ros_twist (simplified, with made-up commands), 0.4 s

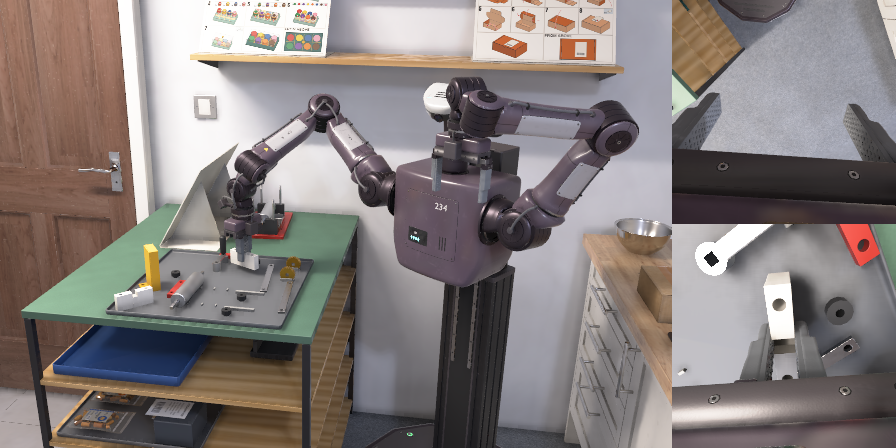R 333 -518 51, 0 0 -100, -99 -16 0, 17. L 260 164 384, 0 0 -100, 0 100 0, 110. Base. Camera 1413 961 779, -66 -67 -33, -72 70 2

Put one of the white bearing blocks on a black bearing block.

right_twist: {linear: {x: -0.066, y: -0.088, z: 0.134}, angular: {x: 0.00, y: 0.00, z: -0.80}}
right_gripper: {position: 0.000}
left_twist: {linear: {x: 0.000, y: 0.000, z: 0.000}, angular: {x: 0.00, y: 0.00, z: 0.00}}
left_gripper: {position: 0.110}
cmd_vel: {linear: {x: 0.000, y: 0.000}, angular: {z: 0.000}}
